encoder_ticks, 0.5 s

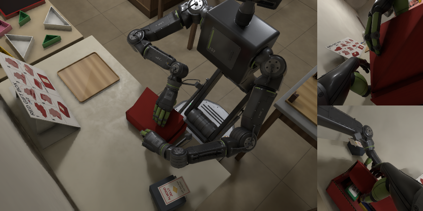R joints 64 26 -79 124 22 -81 66, 436 29 112, 22 11 -97, 87 43 25, 75, tips 16 5 126, 21 97 125, 4 94 125, -12 91 121, -27 93 108. L joints 49 23 -41 67 97 -69 -60, 545 51 49, -4 -39 -92, -18 91 -37, 42, tips 16 -22 124, 23 -80 125, 6 -78 124, -10 -40 63, -21 -39 57. Torso joints 415. Base. Camera 881 418 1171, -37 -37 -85, -76 65 5
2772,2339,1151,3457,2304,1127,2801,75,16,5,126,21,97,125,4,94,125,-12,91,121,-27,93,108,2605,2308,1581,2811,3151,1257,1366,42,16,-22,124,23,-80,125,6,-78,124,-10,-40,63,-21,-39,57,415,0,0,2048

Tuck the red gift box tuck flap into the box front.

2774,2334,1154,3444,2352,1112,2790,51,15,15,125,21,82,126,4,87,125,-12,87,121,-27,89,109,2606,2307,1580,2809,3150,1257,1365,60,15,-9,125,24,-84,125,6,-85,125,-10,-40,66,-21,-39,59,415,0,0,2048
